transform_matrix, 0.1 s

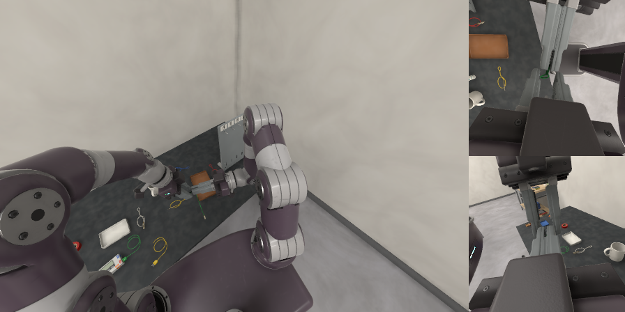R 338 -30 495, 17 98 -6, 98 -17 1, 3. L 343 1 494, -6 -36 -93, -99 16 0, 23. Base. Camera 12 -35 1028, 59 -29 -76, -44 -90 0
right matrix: 0.005 0.985 0.173 0.338 0.057 -0.173 0.983 -0.030 0.998 0.005 -0.057 0.495; gripper: 0.003
left matrix: -0.152 -0.986 -0.063 0.343 -0.917 0.164 -0.363 0.001 0.368 0.003 -0.930 0.494; gripper: 0.023
base: 0.000 0.000 0.000

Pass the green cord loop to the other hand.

right matrix: 0.003 0.985 0.174 0.338 0.058 -0.174 0.983 -0.031 0.998 0.007 -0.057 0.495; gripper: 0.000
left matrix: -0.151 -0.986 -0.064 0.342 -0.918 0.164 -0.362 0.002 0.367 0.004 -0.930 0.494; gripper: 0.033
